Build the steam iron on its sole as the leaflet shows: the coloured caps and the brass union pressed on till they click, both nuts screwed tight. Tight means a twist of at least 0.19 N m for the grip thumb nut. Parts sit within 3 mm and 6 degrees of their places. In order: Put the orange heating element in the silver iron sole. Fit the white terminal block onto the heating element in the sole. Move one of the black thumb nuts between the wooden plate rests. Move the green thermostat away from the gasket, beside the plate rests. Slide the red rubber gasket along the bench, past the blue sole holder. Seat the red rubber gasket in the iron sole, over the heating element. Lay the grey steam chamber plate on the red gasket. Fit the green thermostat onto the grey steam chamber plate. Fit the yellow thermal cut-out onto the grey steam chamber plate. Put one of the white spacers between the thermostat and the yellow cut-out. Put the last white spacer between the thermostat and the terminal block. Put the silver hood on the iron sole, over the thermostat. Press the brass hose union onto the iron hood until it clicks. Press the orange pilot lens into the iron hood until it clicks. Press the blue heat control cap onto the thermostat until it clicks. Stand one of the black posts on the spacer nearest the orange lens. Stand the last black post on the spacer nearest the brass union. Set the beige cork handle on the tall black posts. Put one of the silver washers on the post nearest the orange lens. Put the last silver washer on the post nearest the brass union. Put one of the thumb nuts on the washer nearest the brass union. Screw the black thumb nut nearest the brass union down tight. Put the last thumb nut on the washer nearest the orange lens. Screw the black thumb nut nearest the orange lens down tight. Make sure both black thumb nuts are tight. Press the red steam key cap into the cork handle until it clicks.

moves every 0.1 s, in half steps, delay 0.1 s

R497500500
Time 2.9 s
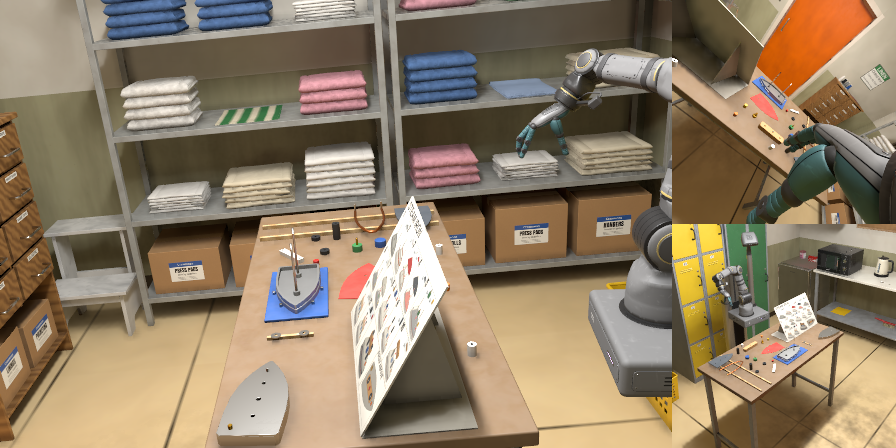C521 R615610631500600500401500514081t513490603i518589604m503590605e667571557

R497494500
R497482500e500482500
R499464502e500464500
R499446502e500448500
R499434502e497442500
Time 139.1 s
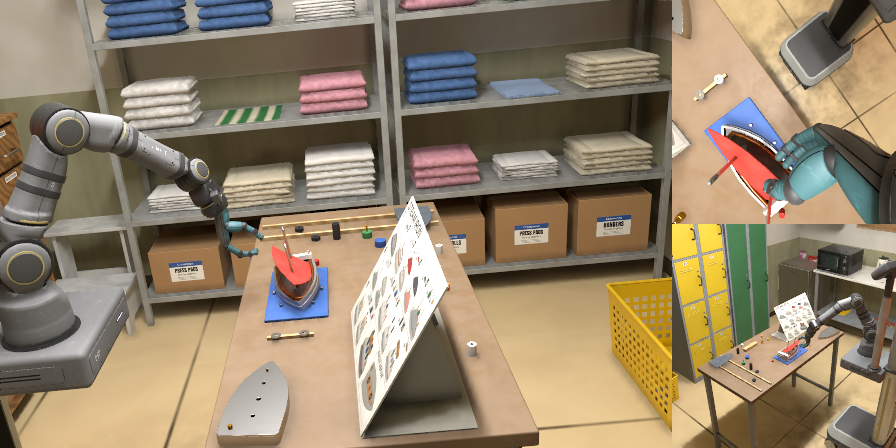C521 R444643611589545509456589492025t513520604i518558605m503558605e368557565

R522530505496502517500
R521524503
R520518501
R516510500499500502500
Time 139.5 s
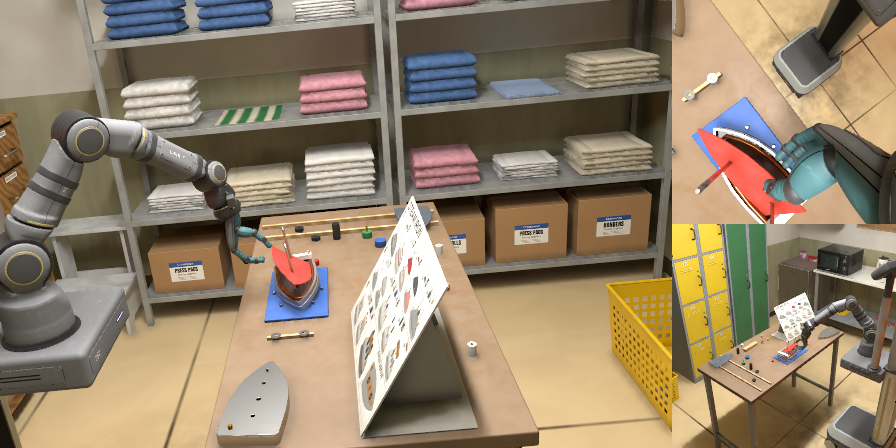C521 R447649612583555505446583490026t513520604i518558605m503558605e375562568

hold
hold
R501500498
hold
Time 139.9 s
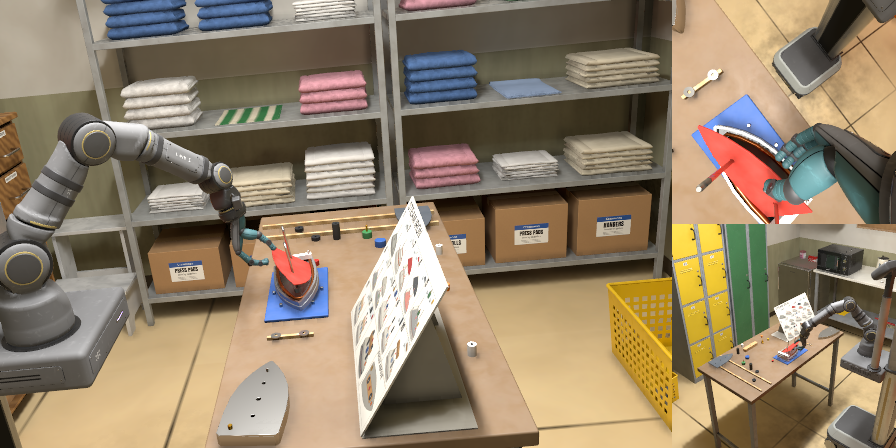C521 R449651613583556505445583489026t513520604i518558605m503558605e377564569

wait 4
R507504498
R514510499
R523516498
R524518499
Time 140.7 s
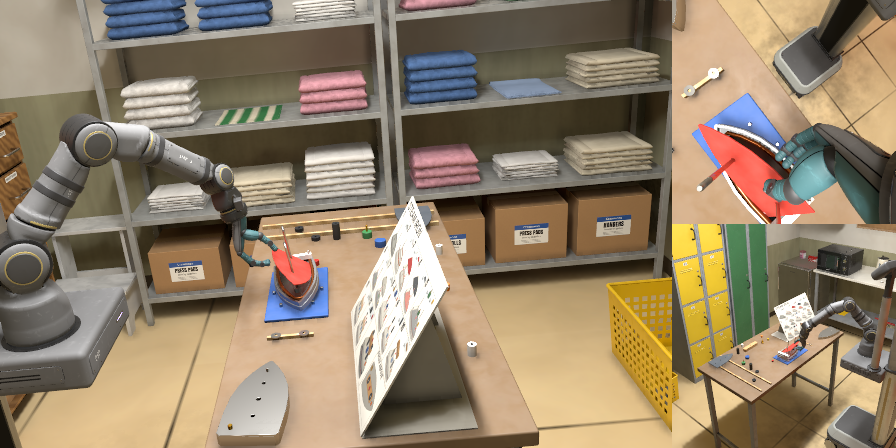C521 R450652613583556505445583489026t513520604i518558605m503558605e378564569

R524518499
R520518498
R515510497
R508506497
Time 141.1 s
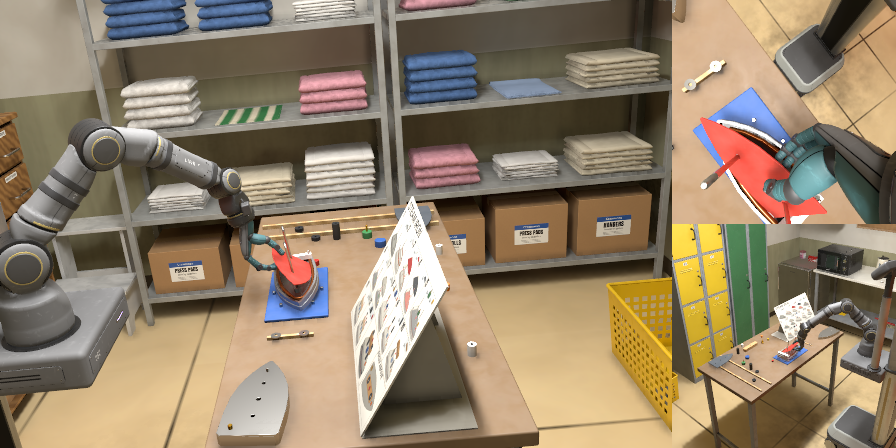C521 R454655613583556505445582489026t513520604i518558605m503558605e381567570

hold
Rt500503500i500497500m500497500
Rt500505500i500495500m500495500
Ri500495500m500495500
Rt500504500i500495500m500495500
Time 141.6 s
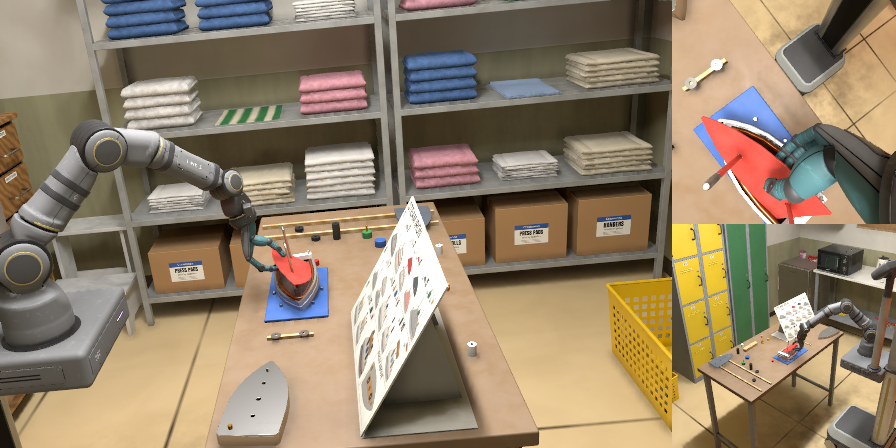C521 R455656613583556505445583489021t513522604i518556605m503556605e381568570

Rt500504500i500495500m500495500
Rt500504500i500495500m500495500
Rt500504500i500495500m500495500
Rt500504500i500494500m500495500
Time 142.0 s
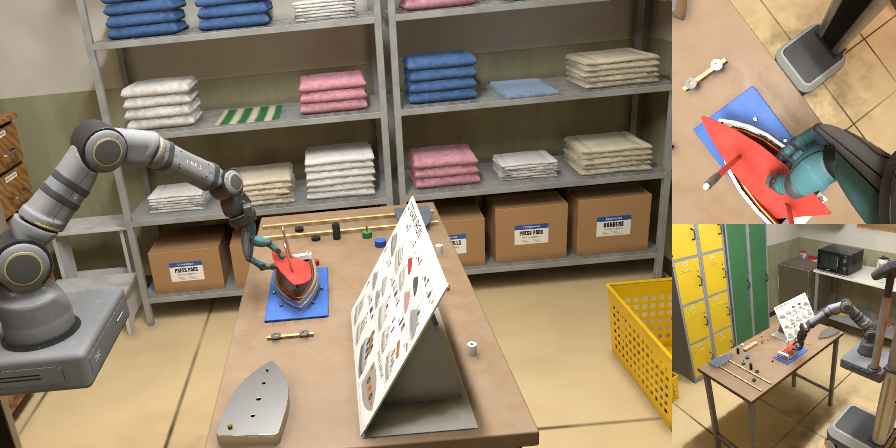C521 R455656613583556505445583489011t513527604i518550605m503551605e381568570

Rt500504500i500494500m500494500
Rt500504500i500495500m500495500
Rt500504500
Rt500506498i499494498m500498498
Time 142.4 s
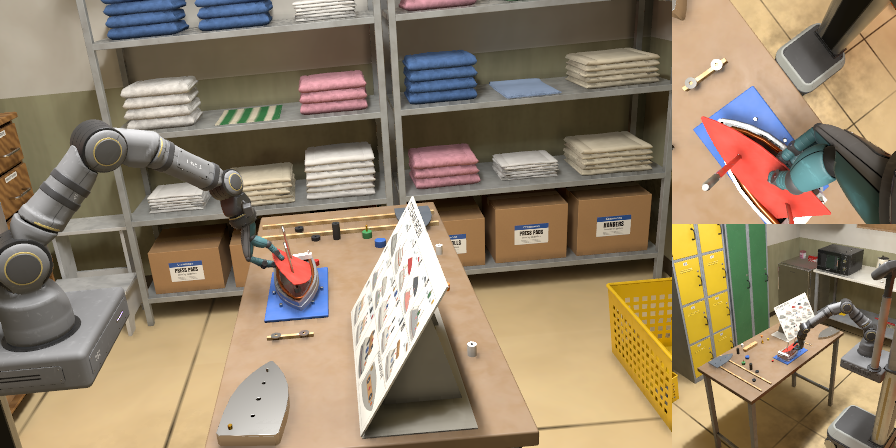C521 R455656613583556505445583489001t513531605i518545606m503544606e381568570

Rt502519492i498487494m500494496
Rt504529484i498481490m501490494
Rt504531482i496481489m501490494
hold
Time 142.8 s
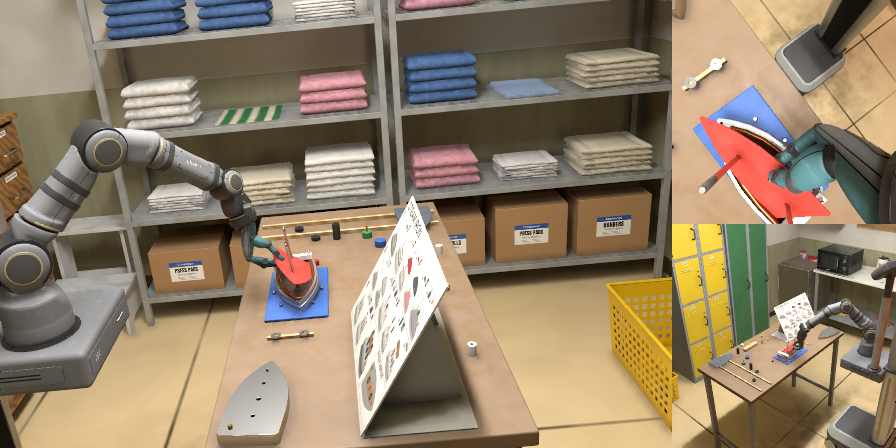C521 R455656613583556505445583489000t514532604i521541605m504542605e381568570

Ri497480488
hold
Rm498490494
R498500499503500490500
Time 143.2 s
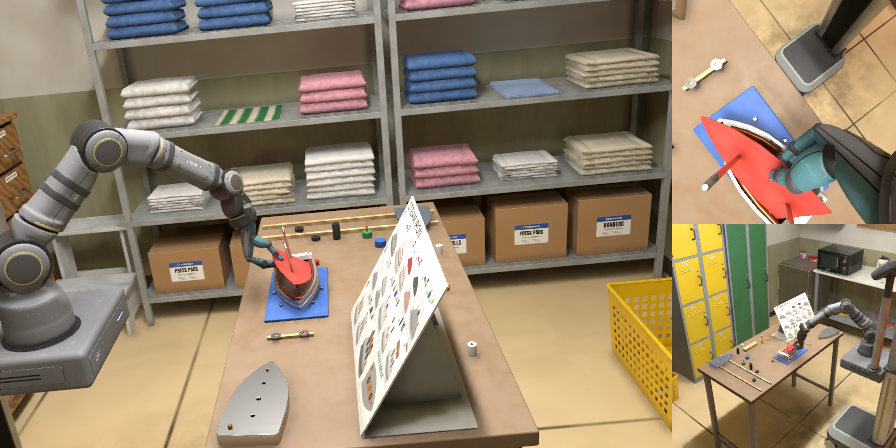C521 R455656613583556505445582489000t513534604i518542605m506543605e381568570

R497502497505498478500
R495502496509498465500
R494504495512498458500
R491504495515498455500e433482551
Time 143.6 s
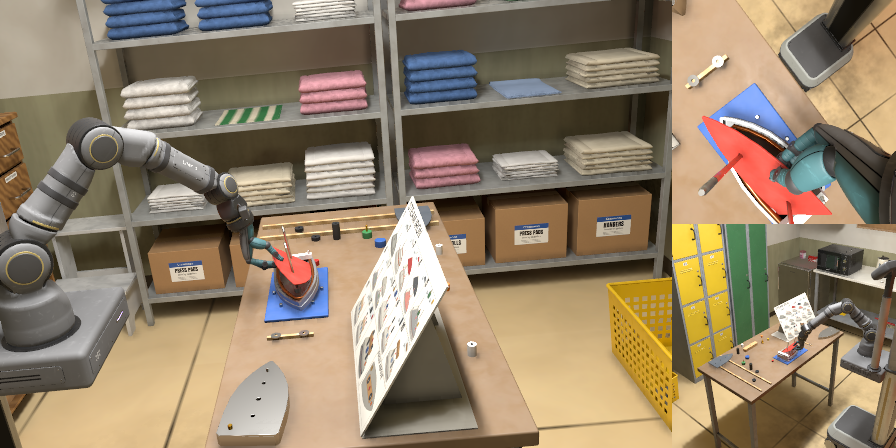C521 R455656613587548506453587490000t513533604i517542605m505543605e379566571

R490504494516498456500
R491504495514498462500
R491500495511498472500
R493496496507498482500t506531483i498481490
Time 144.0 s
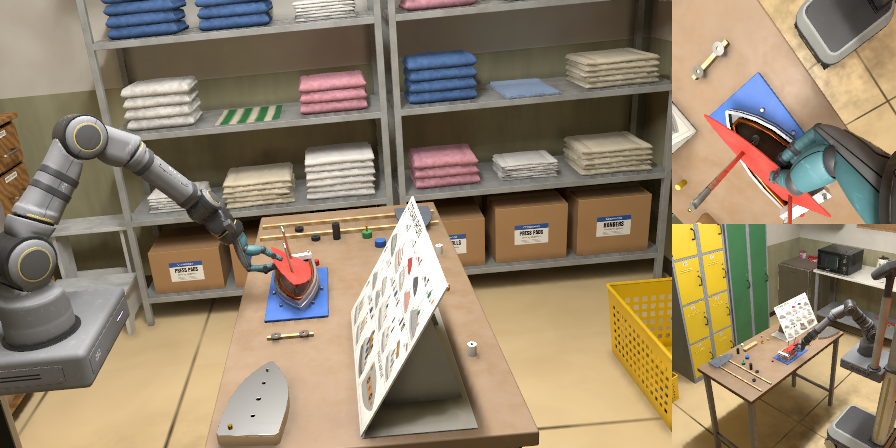C521 R454656613596525510475597497000t512532604i517541605m505543604e368565581

hold
hold
hold
hold
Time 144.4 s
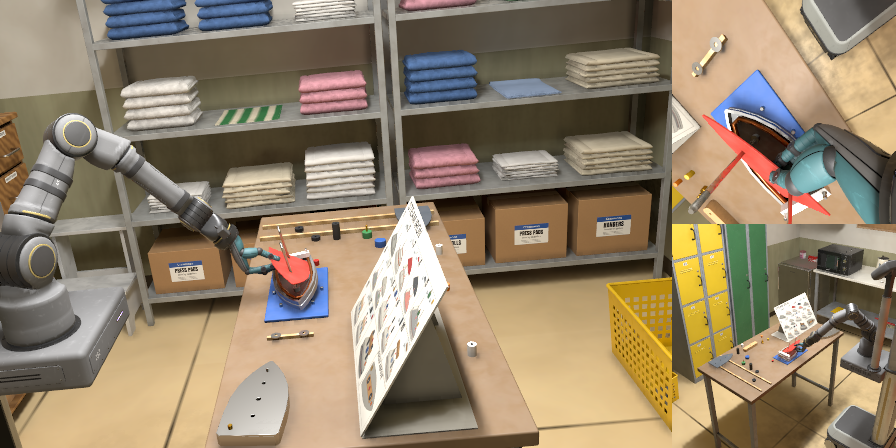C521 R453656612597519512481598500000t512532604i518541605m505543605e361566587

hold
R503494500500508497500
R502494501500514497500
R504494501500522497500
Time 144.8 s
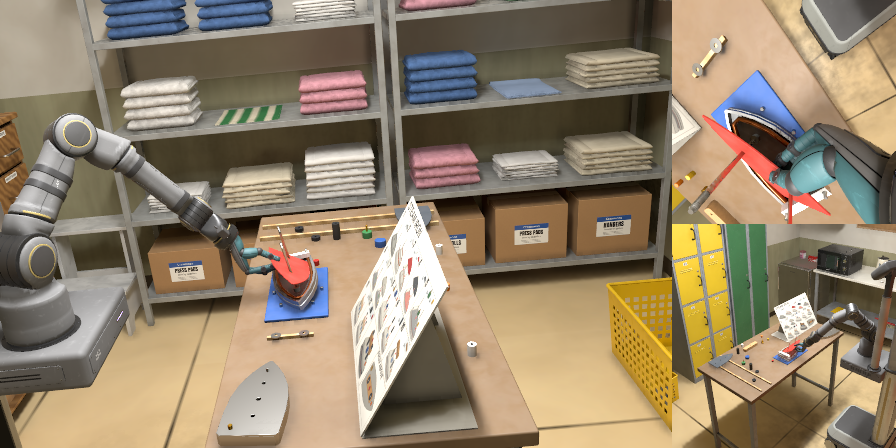C521 R453656612598519510481598500000t512532604i518541605m505544605e361566587

R503494500503524497500
R503494500503522497500
R501494498501518498500
hold
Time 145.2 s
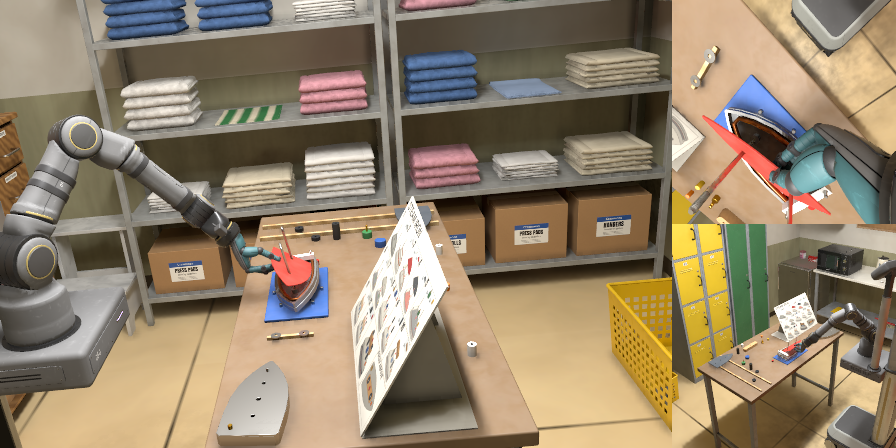C521 R454656612598519498481598502000t513532604i518542605m505544605e364567586

hold
Rt507531483
R500494497501502496500
hold
hold
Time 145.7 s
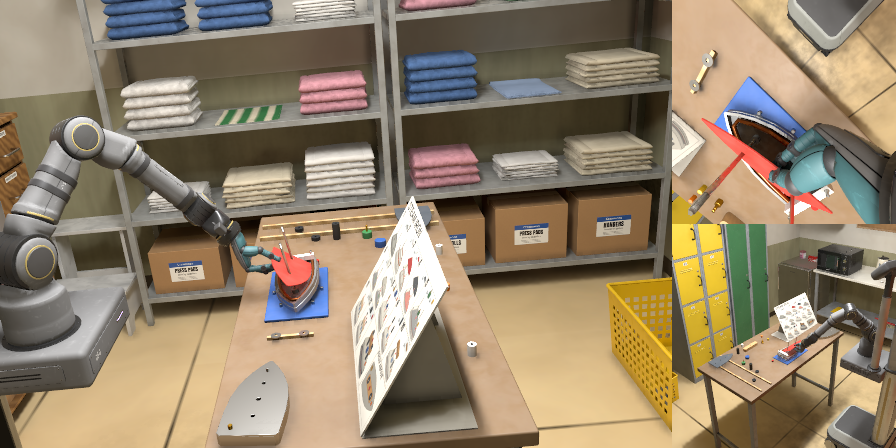C521 R454656612598520495480598503000t513532604i518542605m505544605e365567586

hold
R504496498497502503500
R507496498497500510500
R510494501496500520500
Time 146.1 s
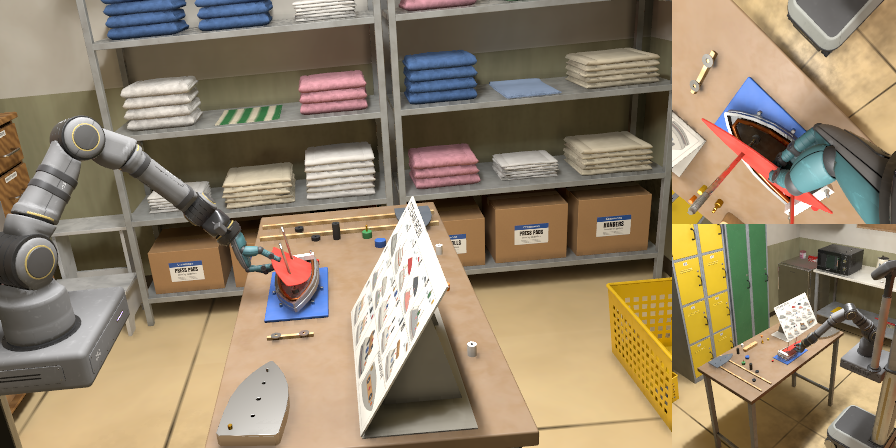C521 R454656612598521495479598502000t513532604i518542605m505544605e365567586

R510494501495498525500
R510494501494498529500
R510494501494498532500
R512494502493496536500
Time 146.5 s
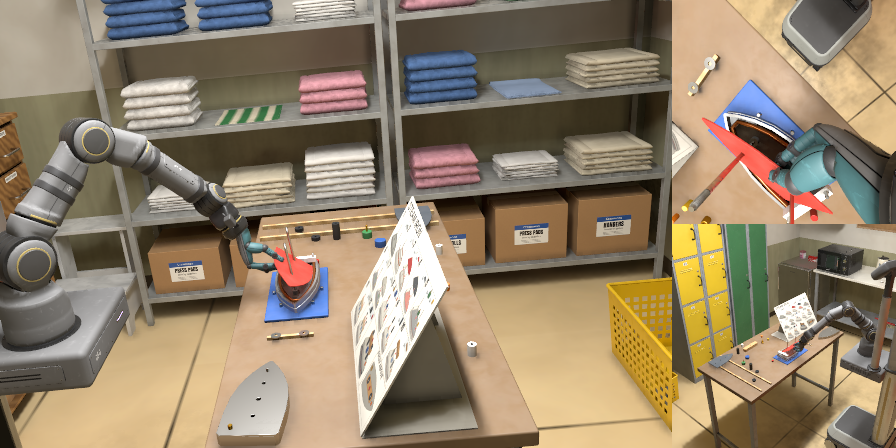C521 R455656612594534494466594499000t513533604i518542605m505544604e372567580

R513496500493496539500
R511496499493494542500
R510498498495494540500
R508498497497494534500m499491495
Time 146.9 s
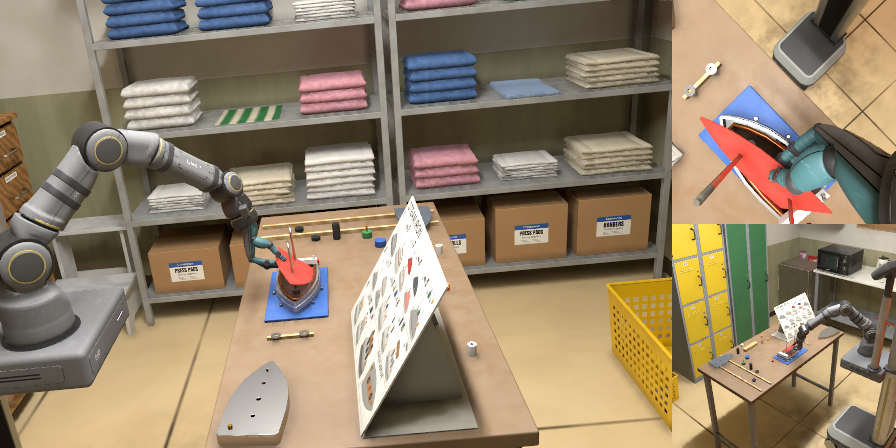C521 R456656613585553494447584494000t513533604i518541605m505543604e380569575

R505500497496496526500
Ri497480489m501492496
R500498500499498507500m503494498
hold
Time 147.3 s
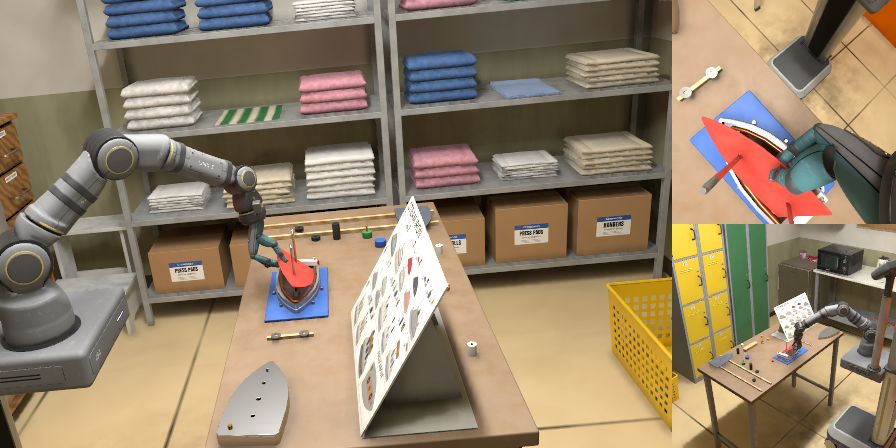C521 R457656613577564495436576491000t514533604i518542605m503543605e385573574

Rm501491496
hold
hold
R503498497499502507500m499491495
R503496497500502516500
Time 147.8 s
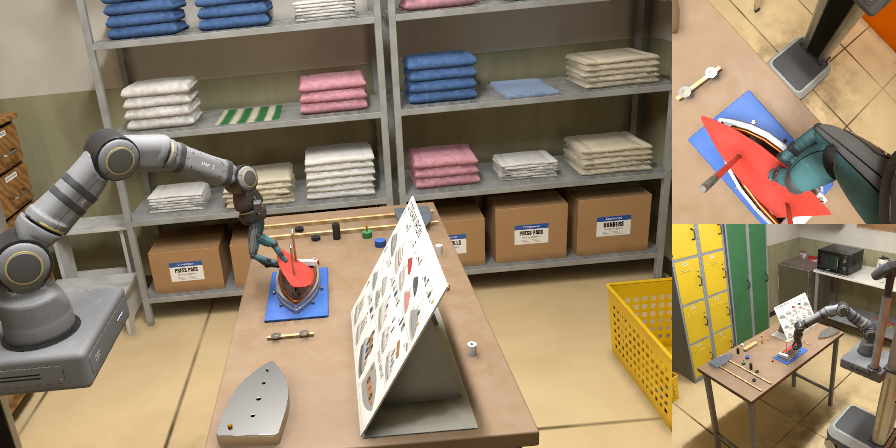C521 R457657613576565495435576491000t514533604i518542605m505543605e385574573

R504494498501502527500
R506494500501504533500m503494497
R506492500501504535500
R507492498500504534500m502493496
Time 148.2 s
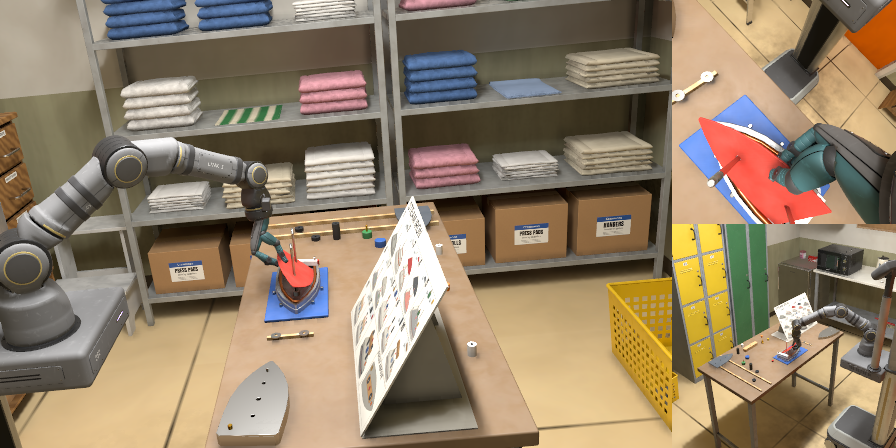C521 R457656613568573494427567492000t514533604i518542605m502543605e389578573

R507494498499502528500t505529483i497479488m501490494
R504494498500502521500
hold
R500496497500500506500t505527485m499488493
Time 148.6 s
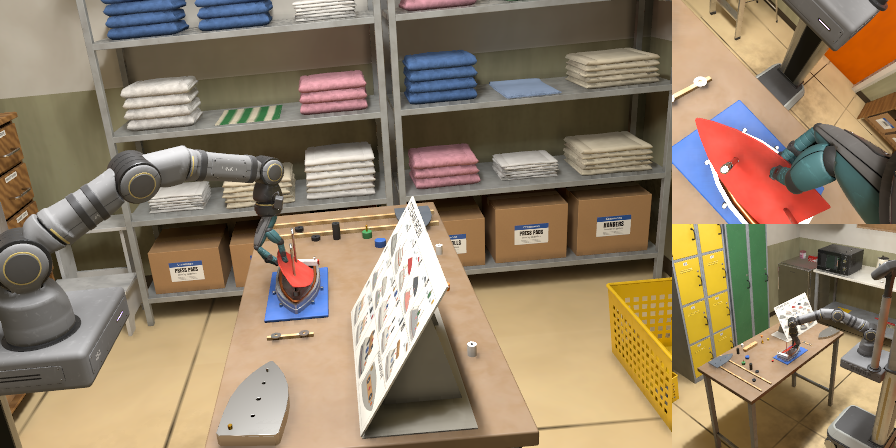C521 R457656613554584493416553493000t514535603i518544606m506544606e393586574

R500496497500500503500
hold
Rm501489494
hold
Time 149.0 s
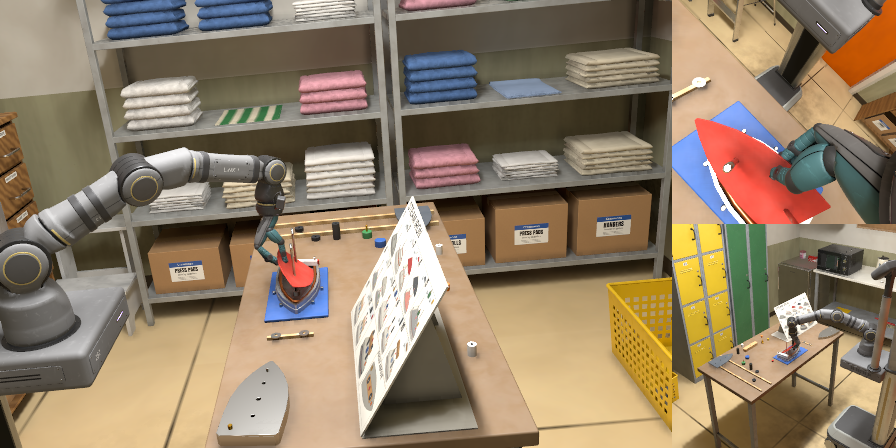C521 R457656613552585493415552493000t514535603i518543606m502544606e394588575

Rt502514494i499488495m501495497
Rt501500500i500499500m501500500
Rt500499500i499501500m500501500
Rt500499500i498501500m500501500
Rt500498500i499502500m500502500
Rt500498500i500502499m500502499
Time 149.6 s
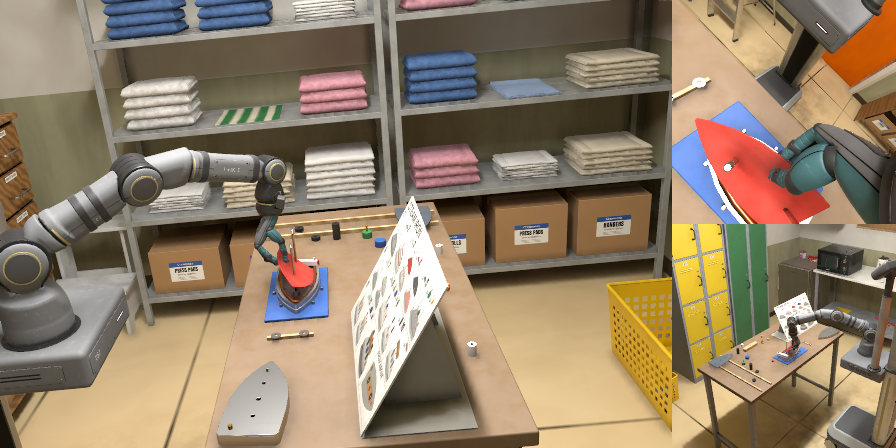C521 R457656613552585493415552493001t514533604i518546606m502546606e394588575

Rt500491500i500509498m501509498
R500500497t499488501i500512499m501512499
Rt499490501m501510500
hold
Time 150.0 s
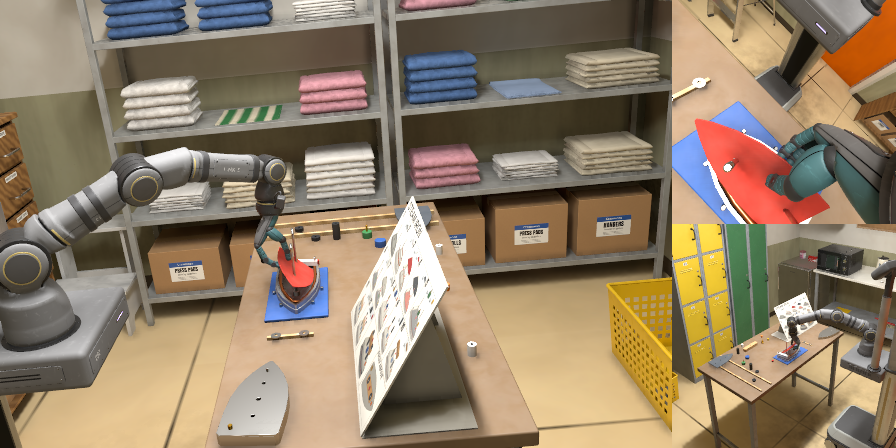C521 R457656613552585493415552493020t513524604i518556605m503556605e394588575

Ri500501500
hold
R496494499503500497500
R487488500506500490500
R476480501510500482500
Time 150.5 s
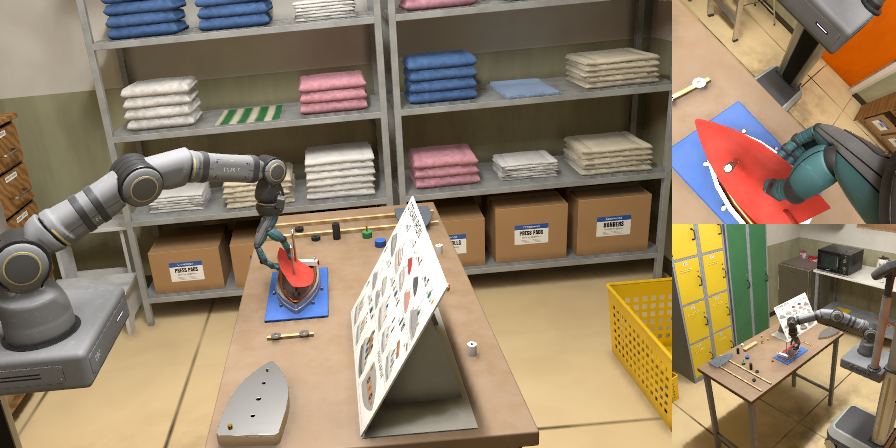C521 R457656613552585493415552493026t513520605i518559605m503559605e394588575

R467476498511500478500
R460466498512500473500t500506500i500496500m500495500
R454454498512500468500
R449438498510500464500i500495500m500495500
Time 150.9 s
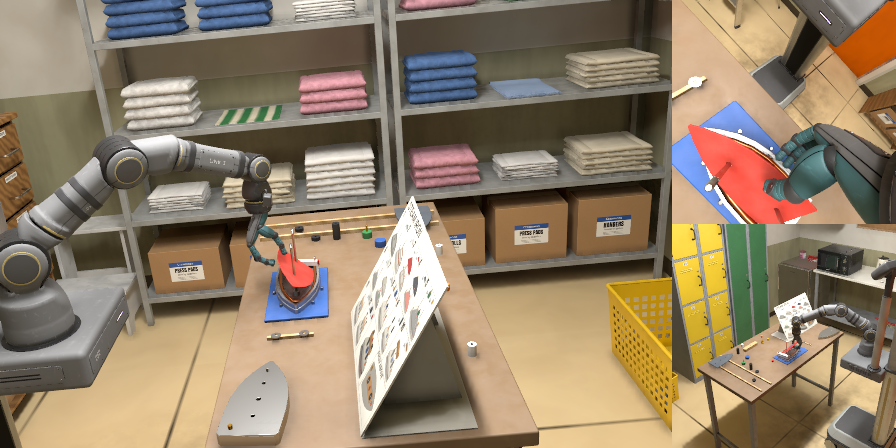C521 R453652613562579497421561496024t513521605i518558605m503558605e388575571

R447424497507500461500t500505500i500495500m500495500
R453424497504500464500t500504500i500495500m500495500
R461434496501500472500t500504500i500495500m500495500
R476454498500500482500t500505500i500495500m500495500
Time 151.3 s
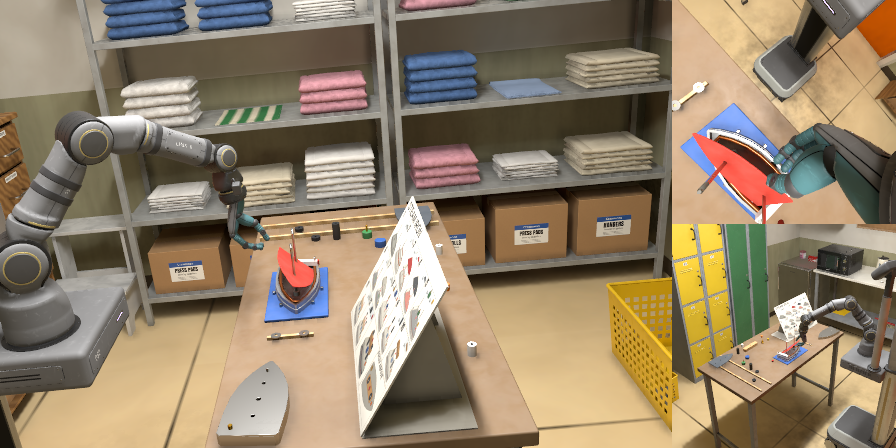C521 R446641613577564501436577499011t513528605i518551605m503551605e375561566

R487474497499500489500t500505500i500495500m500495500
Rt500505500i500495500m500494500
Rt500505500i499494500m500495500
Rt500508497i499494498m501497498
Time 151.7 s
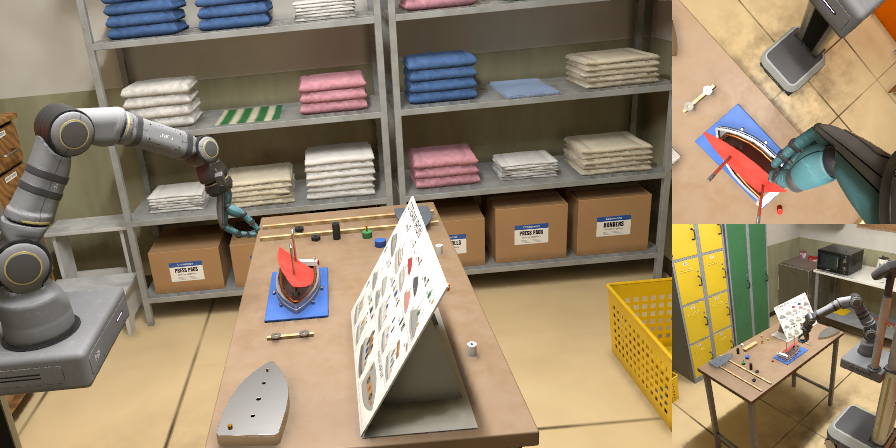C521 R443635613582557501443582499000t513533605i518546606m503545606e369557564

Rt502519491i498487494m501493496
Rt502521491i499486494m501493497
Rt502511496i500492497m500497499 B500503500
Rt501502499i504497499m500500501 B501510500
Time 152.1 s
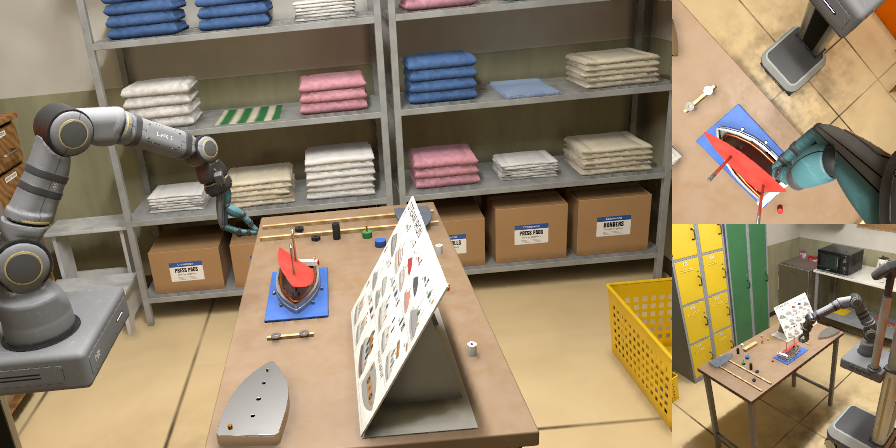C521 R443635613582557501443582499000t512537603i515543605m504541604e369557564

Rt501502499 B502517500
Rt501502499 B503524500
B504531500
B505538500
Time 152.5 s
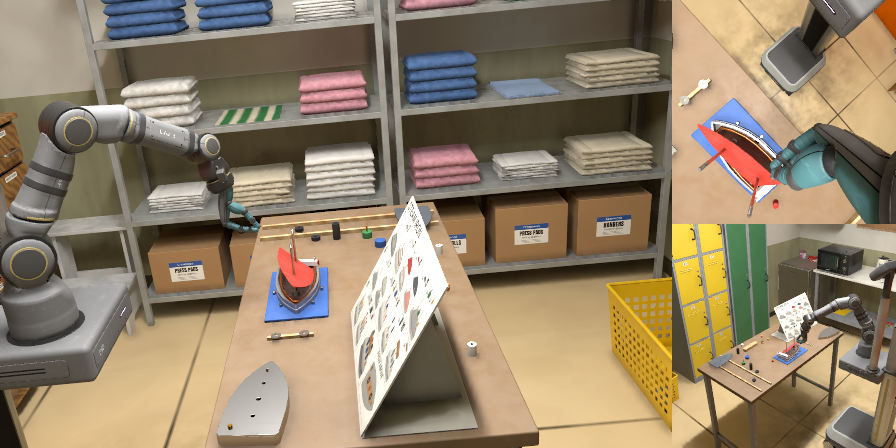C521 R443635618582557501443582499000t512536604i518544605m504542605e370557571

B506543500
B506549500
B507554501
B508559501
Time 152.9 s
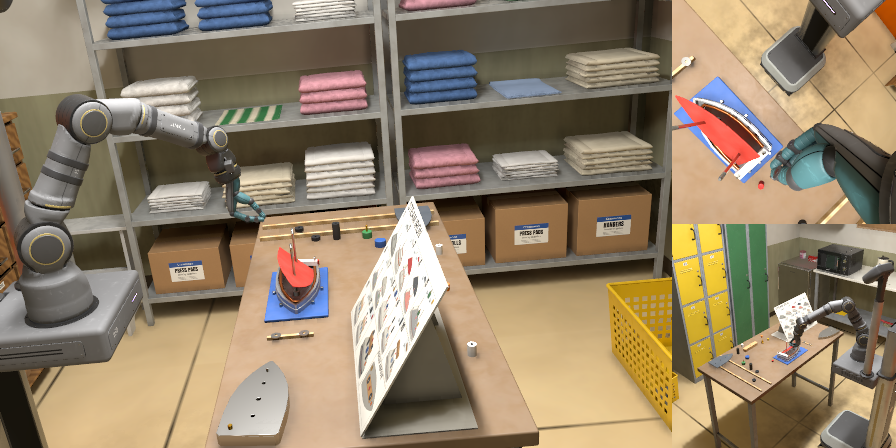C521 R445635635582557501443582499000t513536604i518543605m504541605e371557589

B508563500
B508567500
B509570500
B509572500
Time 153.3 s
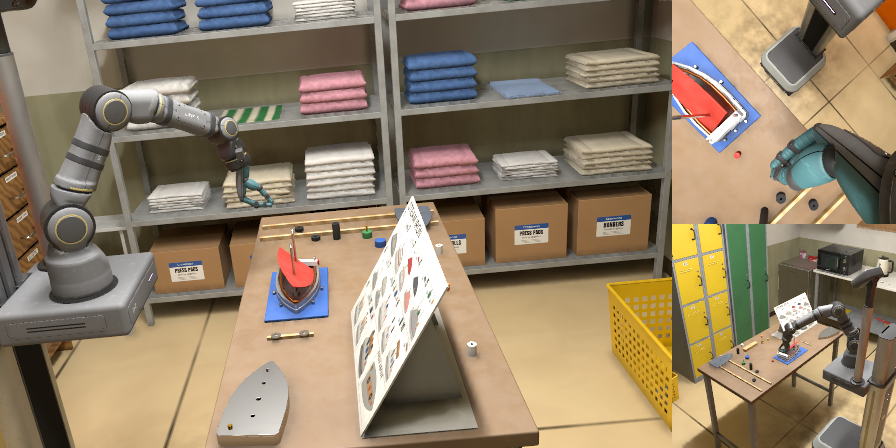C521 R448635664582557501443582499000t513536604i518543605m504541605e374557615

B509573500
B509573501
B510573501
B510573500
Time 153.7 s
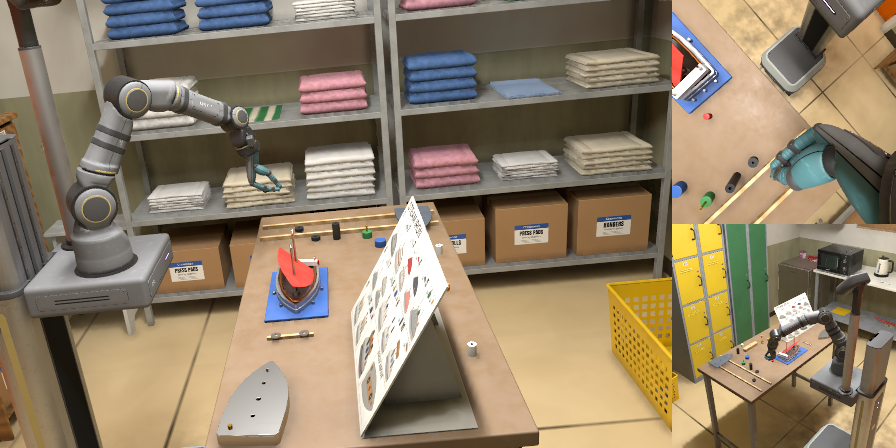C521 R451635696582557501443582499000t513536604i518543605m504541605e377557646

B509572500
B508569500
B508566500
B508563500
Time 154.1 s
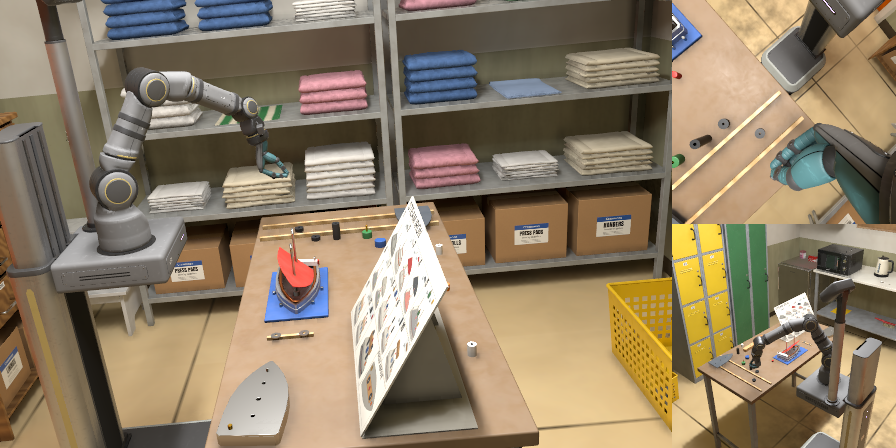C521 R454635727582557501443582499000t513536604i518543605m504541605e381557677

B508559501
B507554501
B506549500
B506544500
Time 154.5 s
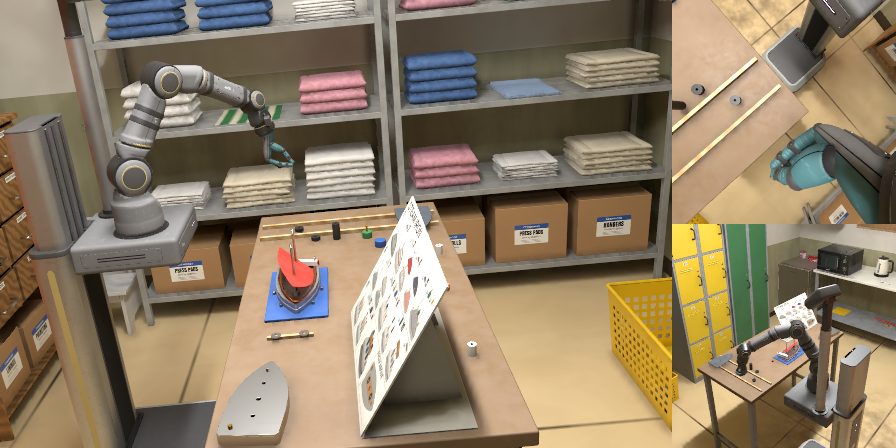C521 R457635749582557501443582499000t513536604i518543605m504541605e383557702

B505537500
B504531500
B503524500
B502517500
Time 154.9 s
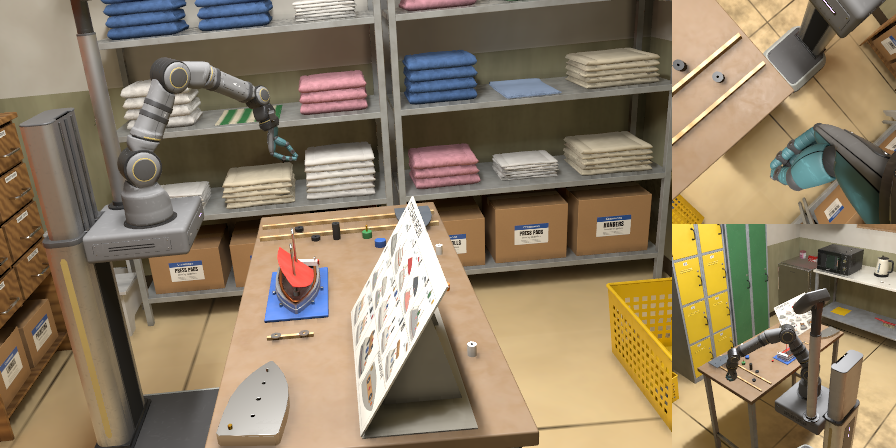C521 R459635767582557501443582499000t513536604i518543605m504541605e385557719

B501509500
hold
hold
hold
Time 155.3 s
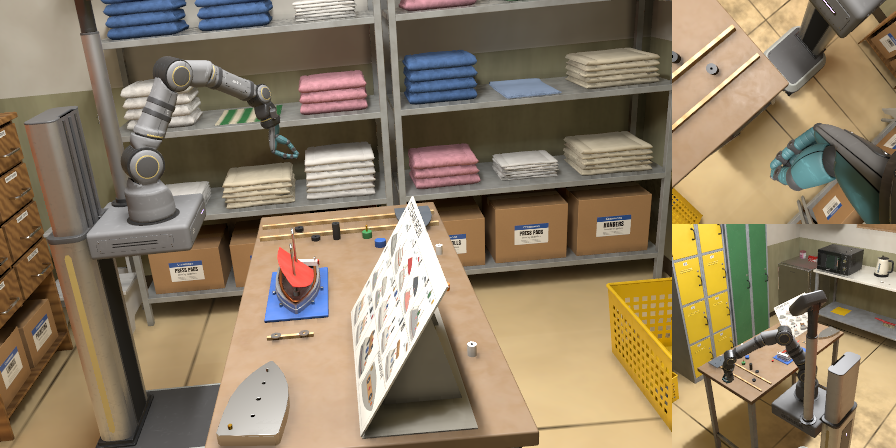C521 R459635773582557501443582499000t513536604i518543605m504541605e385557724

Rm500499499
hold
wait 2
R502498494500502500500
R509498487503510500500
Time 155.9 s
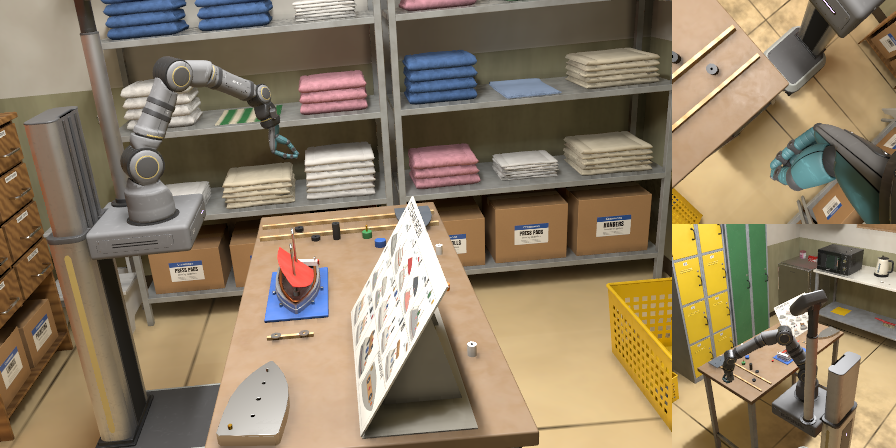C521 R459635773582557501443582499000t513536604i518543605m504541605e385557724

R518498473507524498500
R528500455511540496500
R539500436516556493500
R547498417521572491500e510500479
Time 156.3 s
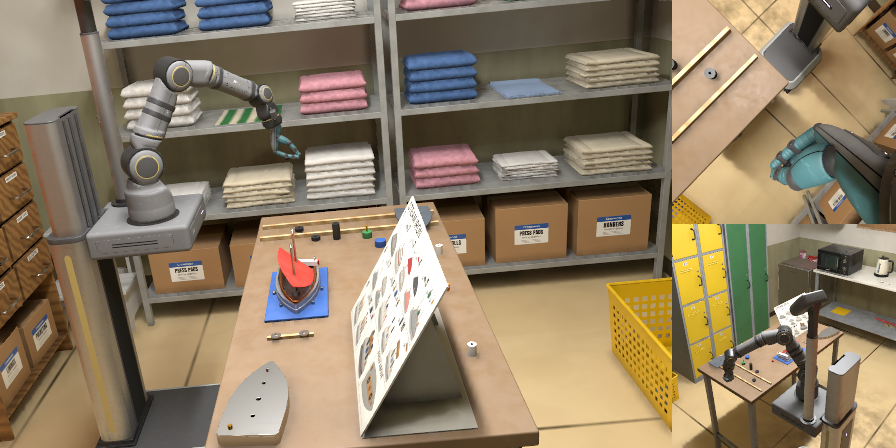C521 R461635770582557494444582507000t513536604i518543605m504541605e386557723

R553498398526588491500e513500472
R557498378532604488500e514500468
R557500362536616486500e513498466
R555500350540626481500e511498465
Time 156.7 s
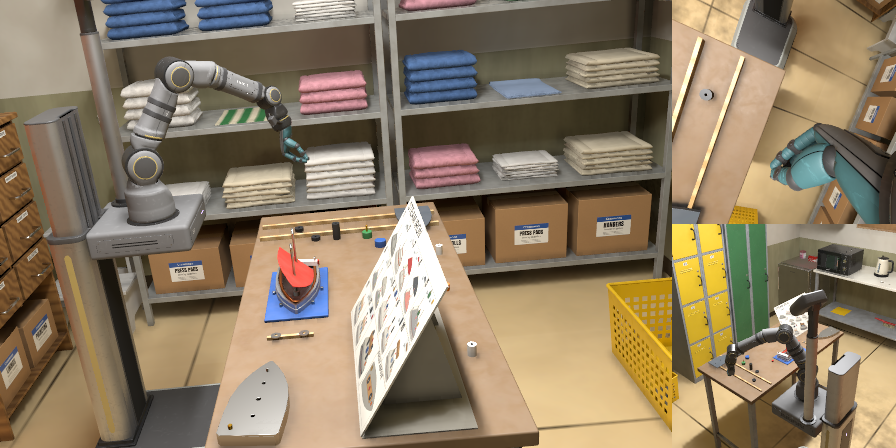C521 R469635754576555465459582540000t513536604i518543605m504541605e387557720

R549500337542636478500e510498461
R542500331546642474500e508498460
R536500325549648471500e505498457
R528500322553650466500e504498456
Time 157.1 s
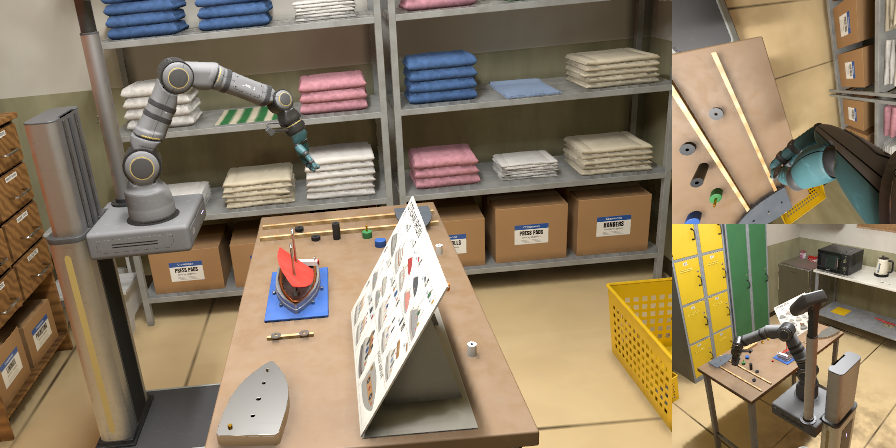C521 R476635728544561434510570571000t513536604i518543605m504541605e389557714

R521500321552650463500e502498454
R516498321552648460500e498498456
R507496325552644458500e497498458
R501494330549638455500e494498458
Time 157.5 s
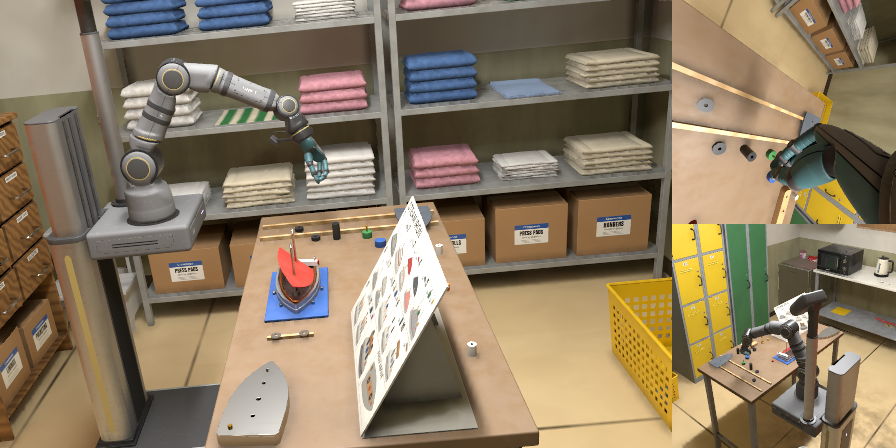C521 R479636700500576435575543551000t513536604i518543605m504541605e390557706

R495492336546630455500e491498461
R489492346543622455500e491498464
R487490358538610456500e490498468
R483490372533598458500e491498471
